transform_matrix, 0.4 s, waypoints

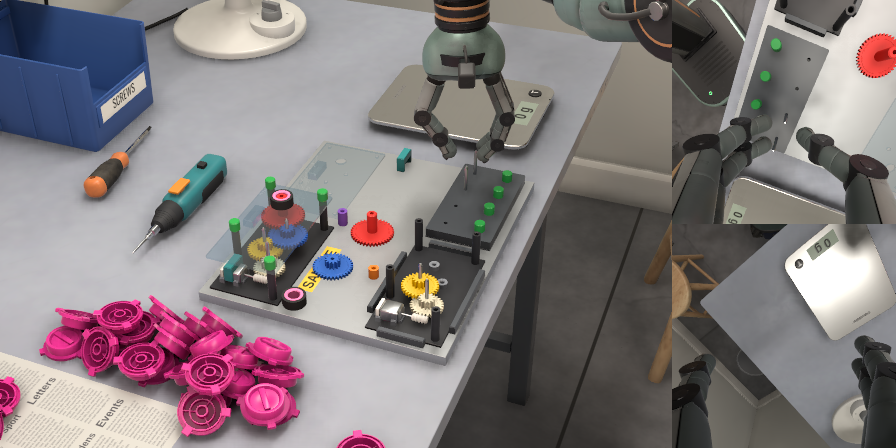R 622 -18 216, 0 0 -100, 0 100 0, 126, tips 0 -75 146, 12 74 147, -12 74 147. L 387 241 81, -11 1 -99, 63 78 -6, 22, tips 0 20 145, 12 -19 147, -12 -19 146. Base. Camera -415 923 735, 69 -43 -59, -55 -83 -4
right matrix: -1.000 0.001 -0.002 0.622 0.001 1.000 -0.002 -0.018 0.002 -0.002 -1.000 0.216; gripper: 0.126; thumb: 0.000 -0.075 0.146; index: 0.012 0.074 0.147; middle: -0.012 0.074 0.147
left matrix: -0.771 0.627 -0.114 0.387 0.630 0.776 0.010 0.241 0.095 -0.064 -0.993 0.081; gripper: 0.022; thumb: 0.000 0.020 0.145; index: 0.012 -0.019 0.147; middle: -0.012 -0.019 0.146
base: 0.000 0.000 0.000

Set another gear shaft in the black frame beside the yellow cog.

left matrix: -0.770 0.627 -0.117 0.387 0.631 0.776 0.010 0.241 0.097 -0.066 -0.993 0.058; gripper: 0.014; thumb: 0.000 0.015 0.145; index: 0.012 -0.014 0.147; middle: -0.012 -0.015 0.146
